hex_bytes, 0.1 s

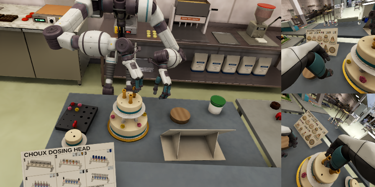R 24 721 990, 1 100 1, 49 0 -87, 17, tips 21 38 153, 30 75 155, 5 76 154. L 182 830 1082, -27 94 -22, -61 1 79, 37, tips 22 -29 154, 30 -87 155, 6 -87 154. Base. Camera 1021, 5 61 79, 100 -8 0

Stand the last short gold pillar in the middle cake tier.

8038027CF800800800D3F8007DF80580082080080081B800800800800800800800AFD800800800800800800800800800800800800
